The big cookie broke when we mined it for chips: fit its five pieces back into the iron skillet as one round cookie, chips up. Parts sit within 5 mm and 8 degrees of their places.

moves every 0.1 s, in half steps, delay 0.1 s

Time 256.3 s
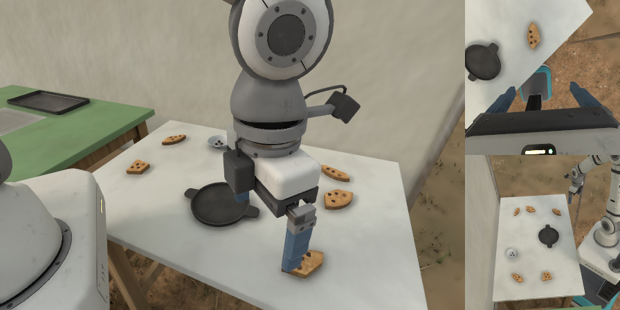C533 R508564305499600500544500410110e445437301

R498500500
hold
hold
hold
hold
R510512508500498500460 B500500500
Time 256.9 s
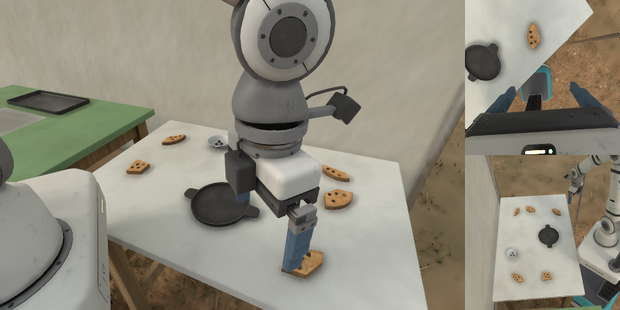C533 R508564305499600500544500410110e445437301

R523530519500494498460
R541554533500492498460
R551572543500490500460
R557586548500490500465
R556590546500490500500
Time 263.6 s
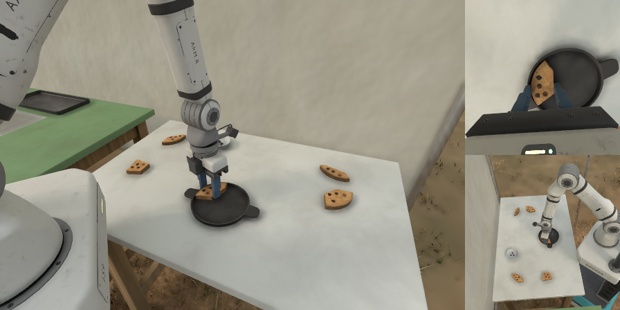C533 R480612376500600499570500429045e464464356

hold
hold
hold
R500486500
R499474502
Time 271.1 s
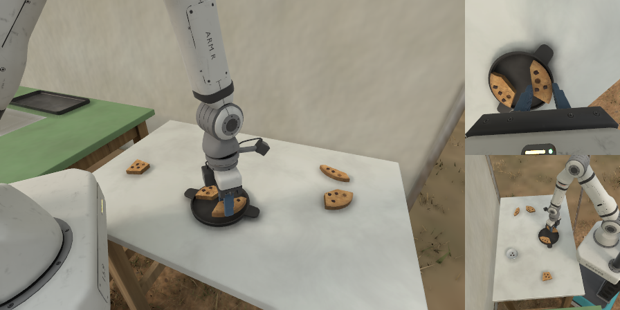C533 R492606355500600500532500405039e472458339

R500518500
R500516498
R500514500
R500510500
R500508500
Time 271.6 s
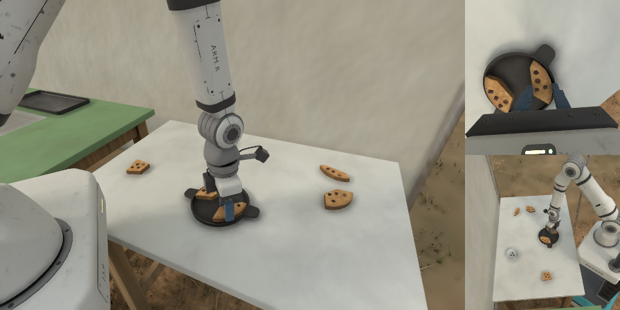C533 R492611355500600500532500405039e475462342

hold
R500504500500500500510
R500502500498500500508
R500502500
hold
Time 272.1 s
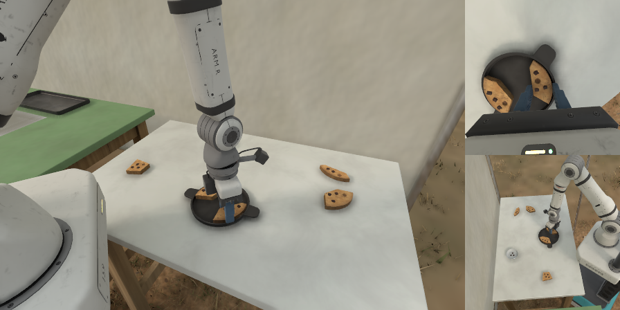C533 R492612355501600500532500405044e475462342

hold
hold
R500486500
R502474500
R515468503
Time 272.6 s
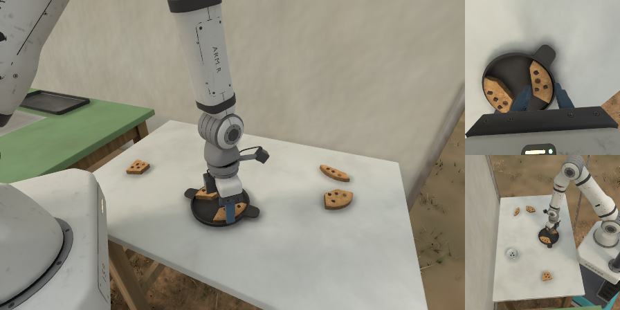C533 R493611355500600499532499405047e475462342

R536472506500500502519
R575474513500498502500
R609478517
R628482521500498500500
R633488522500498498500
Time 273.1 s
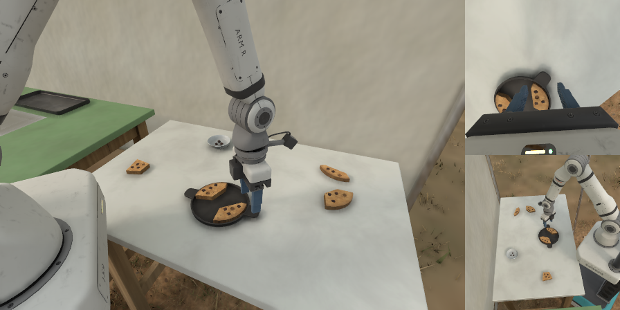C533 R510604358499600500533500406064e476460337

R633494524500496498500
R633498524
R635502521500498500500
R630506520500498498500
R616510520501496498500
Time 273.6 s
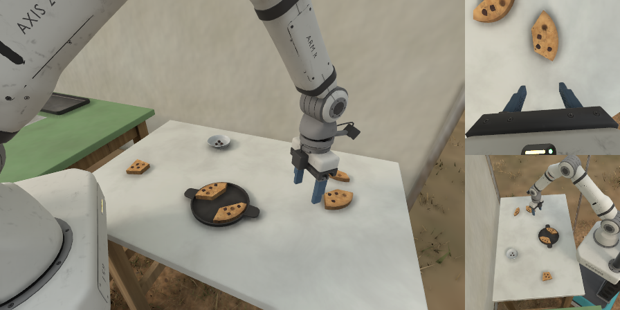C533 R546603364499600500535500406066e489472336

R597514518
R566518511
R536518506
R515510503
hold
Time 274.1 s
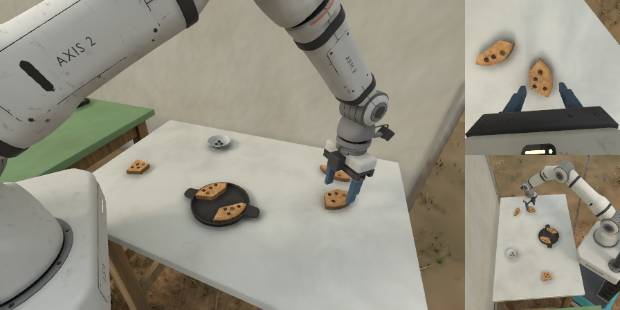C533 R564607367499600500537500407066e500487337

hold
hold
R499512504
R499524506498498500500
R501528506
R500524502500500500500
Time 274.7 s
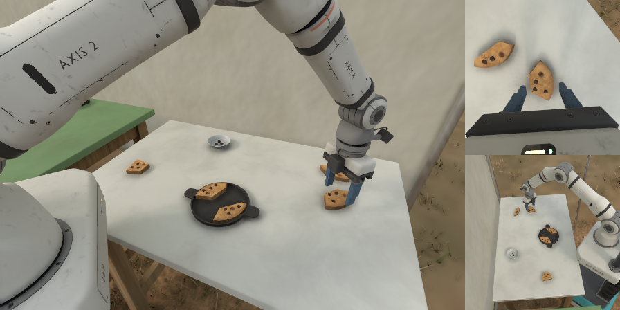C533 R565610368500600500537500407066e501490338

R500516500
R498508500
R500504500
R500502500500500500494
hold
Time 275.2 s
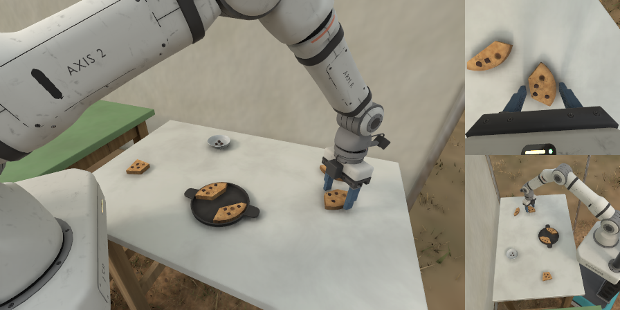C533 R565614369500600500537500407066e502493339

hold
R498498500500500500494
hold
R500500500500500500494
hold
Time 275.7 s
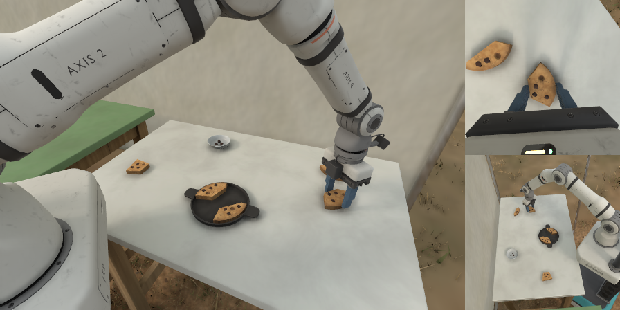C533 R565614369500600500537500407054e502493339

R500500500500500500494
hold
R500498498500500500504
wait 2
R500500500
R500498500
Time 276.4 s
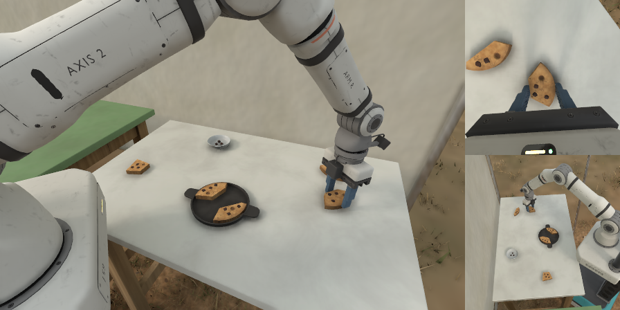C533 R565614368500600500537500407051e502493338

R498488500
R496474501
R485466499500508500500
R466464496500518500500
R426466493500536500500
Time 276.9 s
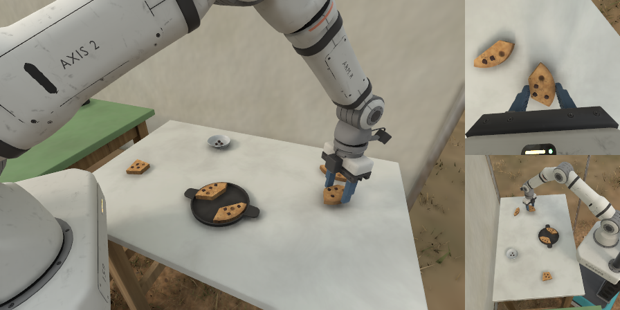C533 R563609368500600500533500406051e500489338

R391468493500552500500
R370474490500562500500
R364480489500566502500
R364488489500568502500
R364492489500568502500
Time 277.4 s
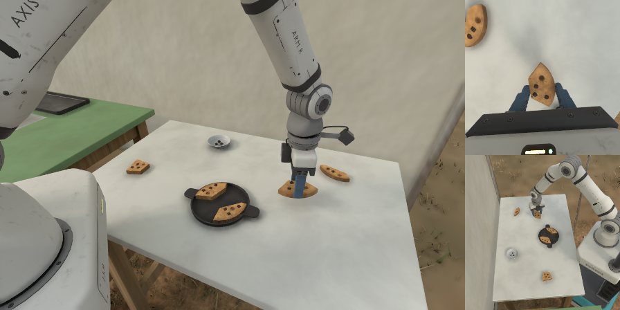C533 R533602366500600500483500401051e486470338

R364496489500568502500
R364500489502568501500
R364504489502566501500
R366506489500566502500
R380512490500560502500
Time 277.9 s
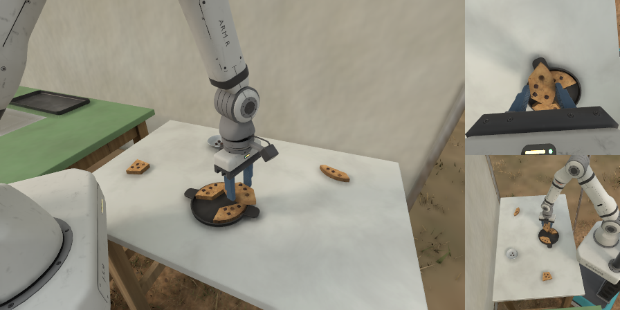C533 R497602363500600500430500429051e470457340

R402516493500550502500
R433520495500534502500
R462518497500518500500
R485512497500508500500
hold
